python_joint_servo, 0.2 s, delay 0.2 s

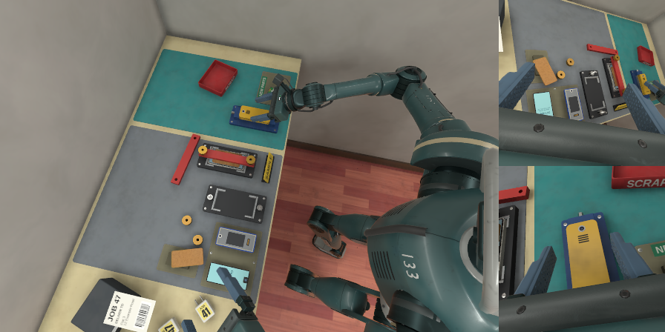R joints 45 62 -52 109 -137 48 37, 572 -281 74, 77 18 -62, 23 -97 0, 68. L joints 42 62 2 131 81 -89 -133, 430 274 308, 73 -36 -58, -17 -92 36, 110. Torso joints 342. Base. Camera 393 187 841, 14 -33 -94, -90 -43 2
right.servo_j([0.781, 1.086, -0.900, 1.910, -2.398, 0.842, 0.638])
right.gripper.move(0.068)
left.servo_j([0.726, 1.084, 0.041, 2.285, 1.406, -1.558, -2.325])
left.gripper.move(0.110)
torso.move(0.342)
base.move(0.000, 0.000, 0.000)

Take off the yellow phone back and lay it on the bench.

right.servo_j([0.762, 1.080, -0.903, 1.895, -2.416, 0.820, 0.639])
right.gripper.move(0.062)
